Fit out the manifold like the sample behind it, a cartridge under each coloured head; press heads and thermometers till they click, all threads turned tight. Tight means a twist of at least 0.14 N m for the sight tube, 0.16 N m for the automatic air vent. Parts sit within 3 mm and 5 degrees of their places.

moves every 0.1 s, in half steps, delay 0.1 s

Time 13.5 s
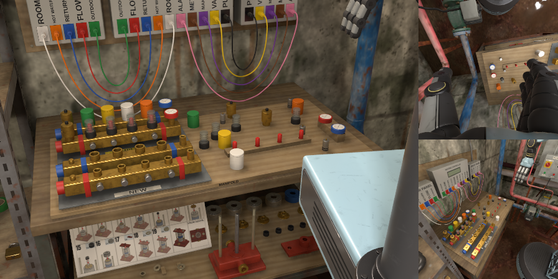C528 R597569502500600500400500491152t500408676i530590678m500590678r470590678e591437405

hold
Ri500503499r500503499
Ri500513494r500513494
Ri500520490r500520490
Ri500528482r500528482
Ri500522485r500522485
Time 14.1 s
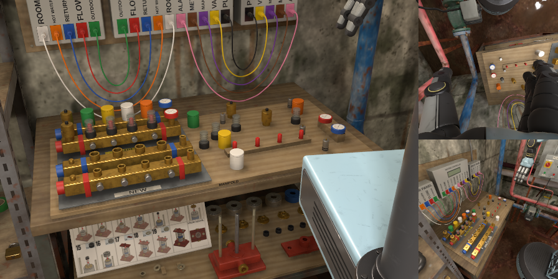C528 R597569502500600500400500491152t500408676i530605671m500590678r470605671e591437405

Ri500515489r500515489
Ri500507494r500507494
hold
Ri500502498r500502498
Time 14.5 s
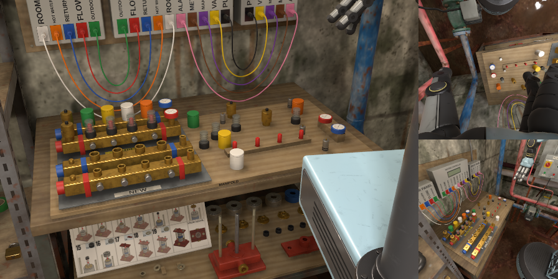C528 R597569502500600500400500491152t500407676i530623659m500590678r470623659e591437405

R497500501500500504500i500504496r500504496
R492500503499498508500
R473504509499496508500
R445512515500494504500
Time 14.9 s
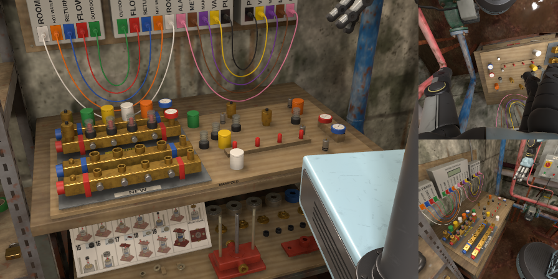C528 R595569503496600499401496490152t500407676i530622659m500590678r470622659e592437405

R413520524500490500500
R386528532500486500500
R374536536500484500500
R372540535500482500500
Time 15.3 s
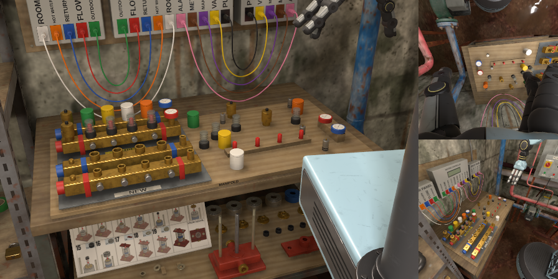C528 R575574509495600499402495482152t500407676i530622659m500590678r470622659e588440412

R387536530502484501500
R408530526501488503500
R440520517501492503500
R468510509
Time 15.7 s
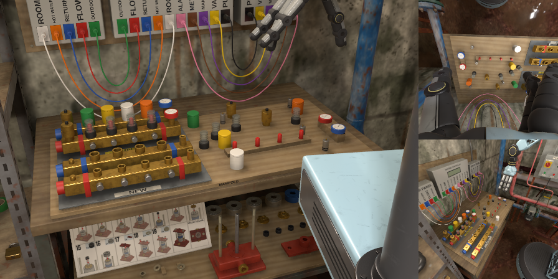C528 R552581515495600498404495472152t500407676i530622659m500590678r470622659e580446423

R488502502
hold
R502500501
hold
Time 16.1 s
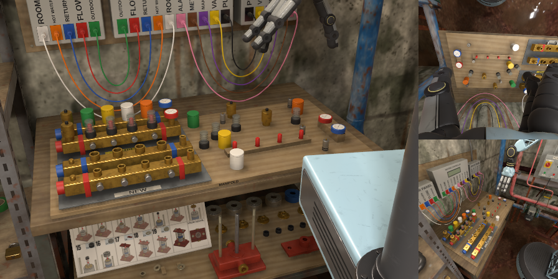C528 R549582515495600498405495471152t500407676i530622659m500590678r470622659e578447424

hold
Ri500503497r500503497
Rt500504500m500496500
Rt500507500m500493500
R499500502t500510500i500503497m500490500r500503497
R499500504t500510499m500490499
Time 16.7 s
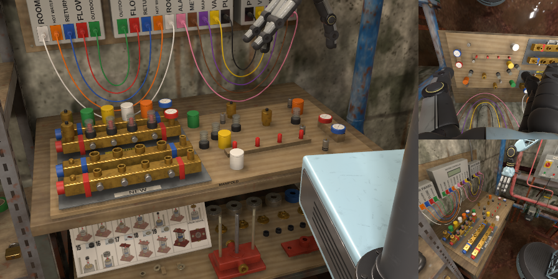C528 R549582515495600498405494471148t500413676i530621660m500584679r470621660e579447424

R498500506t500510499m500490499
R500500506t500508500m500490500
R498500510t500507500m500490500
R497500514t500506500m500489500
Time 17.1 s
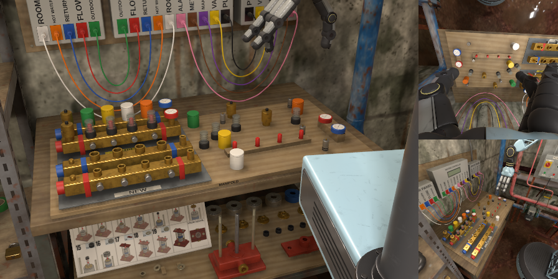C528 R549582517495600498405494471125t500424676i530621661m500572678r470621661e578448425

R495500517t500507500m500488500
R494500519t500507500m500488500
R495498524t500508499m500489500
R494500526t500508500m500489500
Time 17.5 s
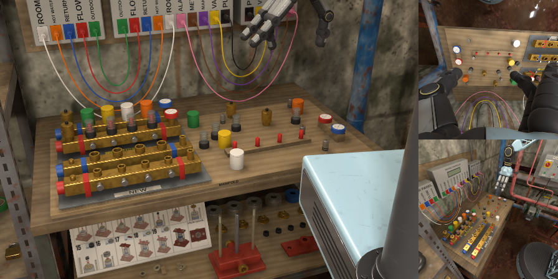C528 R548582521495600498405494471103t500431676i530621661m500558678r470621661e578450428

R492504531t500509500m500489500
R491510533t500509500m500488500
R492516538500498500500t500510500m500488500
R491522539t500510500m500495500e485528533
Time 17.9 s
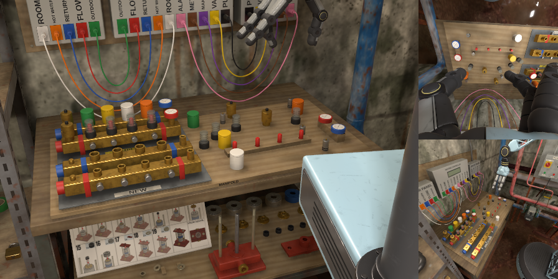C528 R546583528495600498405494471081t500440676i530621661m500544678r470621661e577453433

R491530539t500509500m500495500
R489538539t500509500
R491548539t500510500m500498500
R490556541t500501500
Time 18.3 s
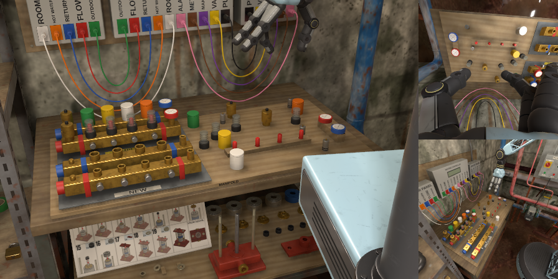C528 R544591536495600498405494470065t500451676i530621661m500539678r470621661e574461441

R488564541t500508499i500502498m500485497r500502498
R491568539t500502500i500504496m500499500r500504496
R492572536t500505500
R493574534t500504500i500503497m500507501r500503497
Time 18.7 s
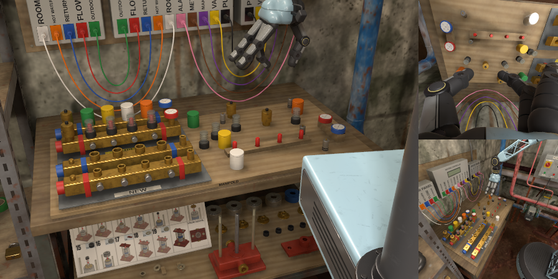C528 R541605545495600497405494470053t500456676i530620661m500532677r470620661e572472452

R492572531i500503497r500503497
R493570529i500503497r500503497
R495566524i500503497r500506494
R494560521i500503497
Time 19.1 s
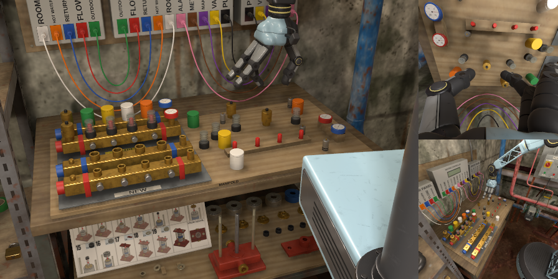C528 R540621552495600497405494470055t500459676i530618663m500538678r470618663e570485461

R495550517i500503497
R497542514
R498534510i500505496
R497526507i500506495
